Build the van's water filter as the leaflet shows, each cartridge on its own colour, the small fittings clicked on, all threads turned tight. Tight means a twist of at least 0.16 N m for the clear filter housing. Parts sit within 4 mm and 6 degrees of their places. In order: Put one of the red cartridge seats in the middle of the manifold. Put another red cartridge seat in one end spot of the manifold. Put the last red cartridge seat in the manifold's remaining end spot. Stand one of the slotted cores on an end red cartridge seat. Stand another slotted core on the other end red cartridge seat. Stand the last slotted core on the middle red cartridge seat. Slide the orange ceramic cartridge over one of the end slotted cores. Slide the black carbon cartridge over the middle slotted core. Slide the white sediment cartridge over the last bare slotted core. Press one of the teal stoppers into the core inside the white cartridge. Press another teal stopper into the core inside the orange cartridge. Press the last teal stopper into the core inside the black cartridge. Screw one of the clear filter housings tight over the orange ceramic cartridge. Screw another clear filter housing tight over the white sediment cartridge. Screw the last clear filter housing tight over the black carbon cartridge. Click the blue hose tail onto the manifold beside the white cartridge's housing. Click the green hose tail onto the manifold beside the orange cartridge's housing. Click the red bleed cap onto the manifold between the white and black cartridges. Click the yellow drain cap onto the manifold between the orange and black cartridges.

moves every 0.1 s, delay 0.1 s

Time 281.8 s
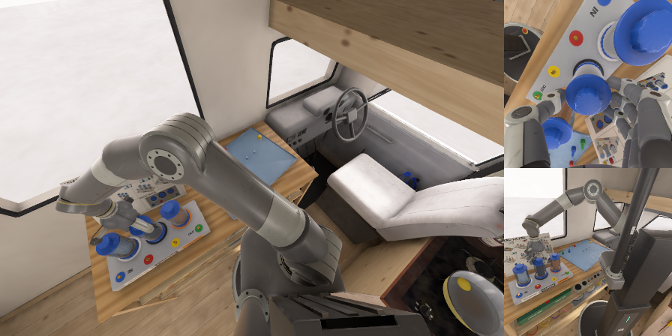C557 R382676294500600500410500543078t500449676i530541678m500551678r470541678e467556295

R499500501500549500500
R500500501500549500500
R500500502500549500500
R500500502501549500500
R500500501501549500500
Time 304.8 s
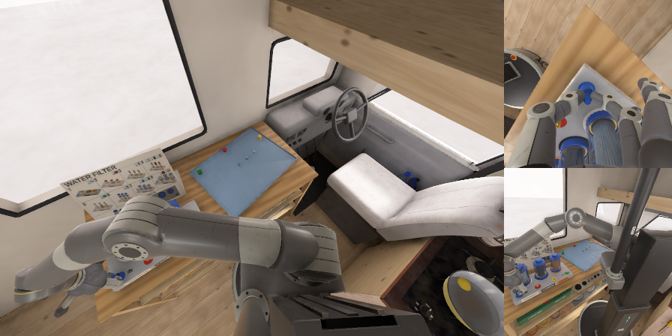C557 R357702249497600502407497536008t500483675i530595676m500514676r470595676e444586270

R501497502t500497500m500502500
R501488501t500497499m500502499
R500476501t500491500i500508496m500508500r500508496
R501459502t500489500i500517490m500511501r500516491
R503447504t500492500i500521487r500517491
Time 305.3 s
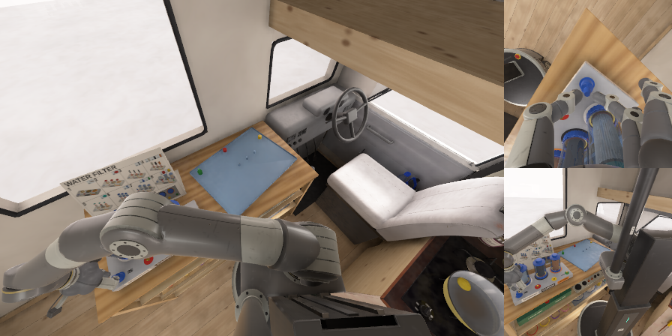C557 R358694249498600501407498536021t500476676i530599675m500520676r470599674e445583270

R506441512i500519487m500505501r500519488e516468511
R510443522i500513490m500502501r500515489e519467516
R515451535499501499500i500508493m500501501r500510492
R520461544r500506495
R524472552500501499500i500503498
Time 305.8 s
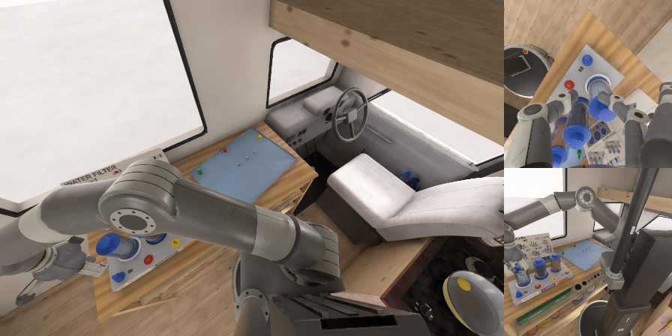C557 R363665262498600501407498537034t500470675i530622659m500528678r470622659e455564277

R525481557
R526488558500501499500
R526491558500502499500
R526492559
R526491558500501499500
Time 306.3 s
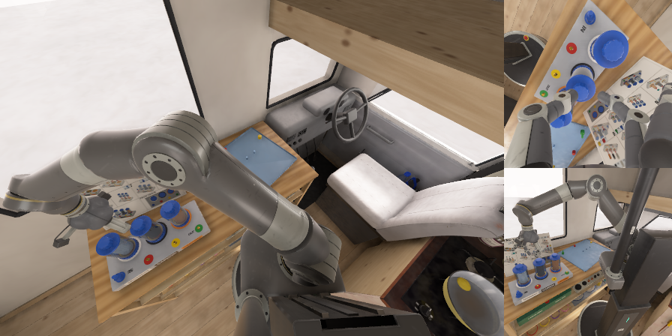C557 R376656290498600501408498539035t500470675i530625657m500528678r470625657e470551291

R526491558500501499500
R526492558500502499500
R527492559500502499500
R526491558
R526491558500501499500
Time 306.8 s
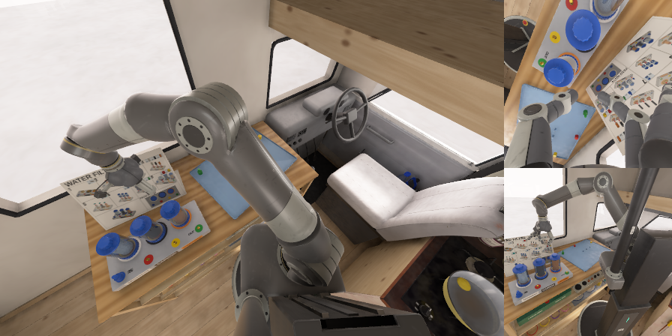C557 R391651323499600500409499541035t500470675i530624657m500528678r470625657e482547302

R525491558500502499500
R526492558
R526492558500501500500
R526496558500501500500
R526502558
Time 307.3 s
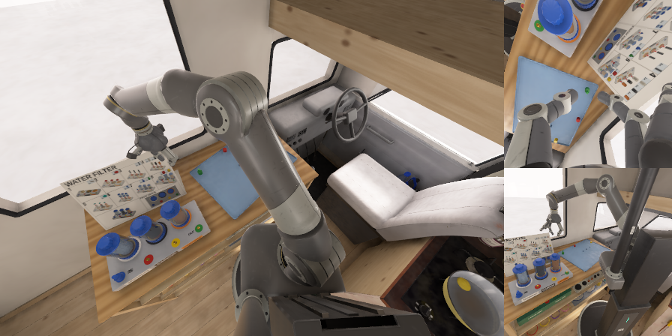C557 R406646358499600500410499543035t500470675i530624657m500528678r470625657e489548313

R524516554501501499500
R521531547
R515546534500501500500
R509557522
R504563509e495527519
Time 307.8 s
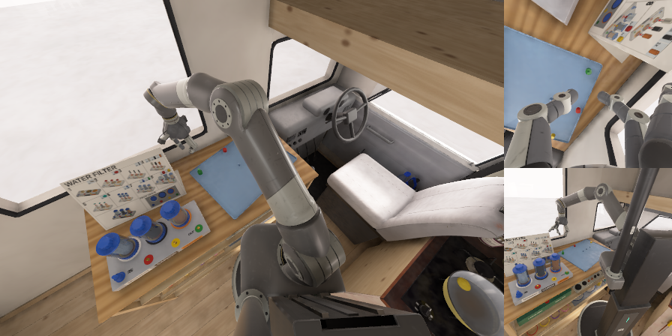C557 R417659382500600499410501544035t500470675i530624657m500528678r470625657e491558326

R501563502e494527516
R500561499e492527513
R499556498e491526511
R499543498
R499528499
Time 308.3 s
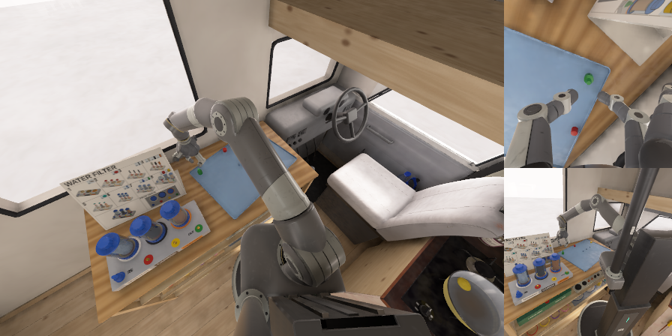C557 R418695385501600499411501545035t500470675i530624657m500528678r470625657e487574335

R500514499
hold
hold
hold
hold
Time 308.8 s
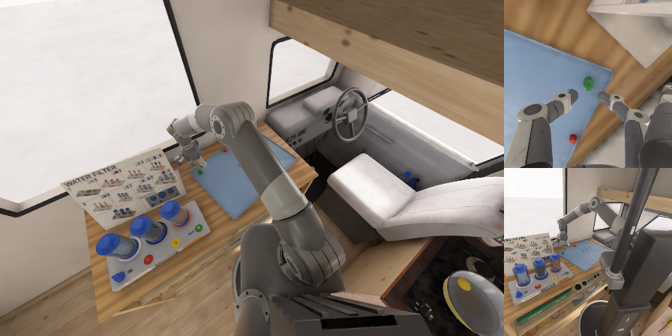C557 R418701385500600500410500545035t500470675i530624657m500528678r470625657e485578336

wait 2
R500505500t500504500m500495500
R500511501
R499516501m500495500
R499518500t500504500m500495500
R500516499t500504500m500495500
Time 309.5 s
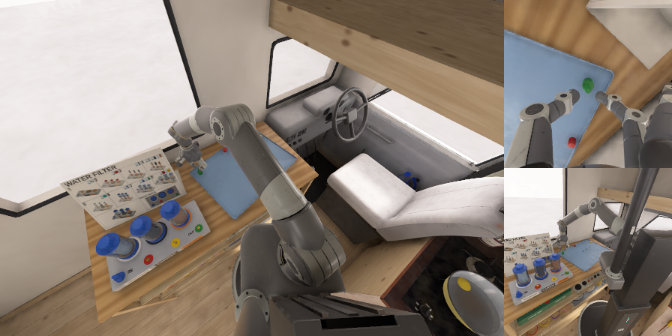C557 R418704385500600500411500545028t500473675i530624657m500524678r470625657e485581337

R500512500t500504500m500495500
R500507500t500504500m500495500
R500503500t500504500m500495500
Rt500504501m500495500
Rt500504501m500495500
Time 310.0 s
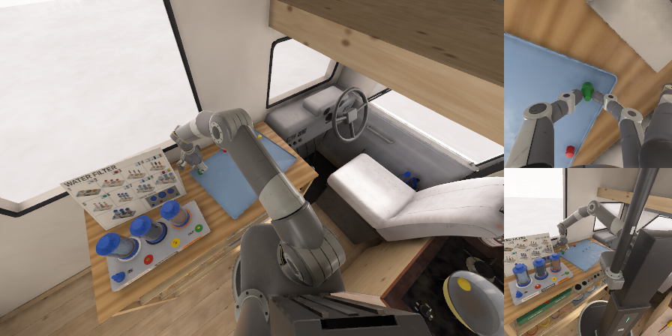C557 R418711385500600500410500545015t500478675i530624657m500516678r470625657e483584338

Rt500501500m500497499
R500499500t500506497i500497502m500489495r500496503
R500491500t500510495i500493506m500482491r500493506
R500482500t500512495i500493506m500480491r500493506
R501476500t500512495i500492506r500492506
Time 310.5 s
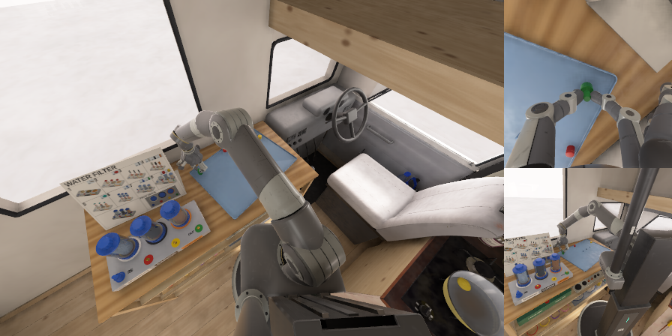C557 R418709385500600500410500545009t500481675i530621660m500513678r470621660e484583337

R501477500i500492506r500492506
R500485500i500492506r500492506
Ri500492505r500492505
Ri500492505r500492505
Ri500493504r500493504
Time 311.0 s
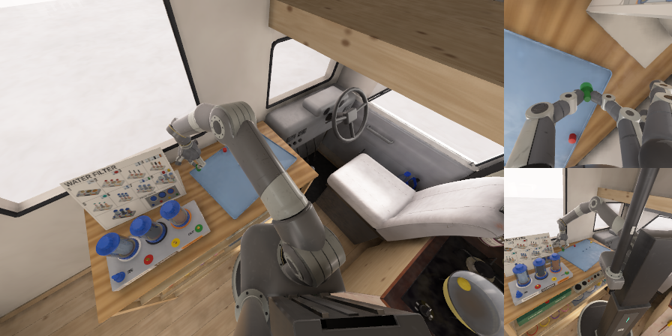C557 R418700385500600500410500544008t500481675i530610669m500513677r470610669e485578336

R500498500i500492504r500492504
R500488500
R500474500i500494503r500494503
R501457500i500494502r500494502
R501444500
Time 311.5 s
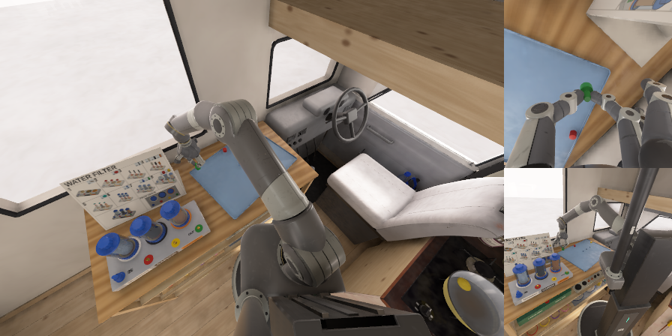C557 R418695385500600500410500544008t500481675i530599674m500513677r470599674e486575335

R500436499
R500435496500499499500
R502436487500496499500
R504442476499493500500
R508456460499486500500
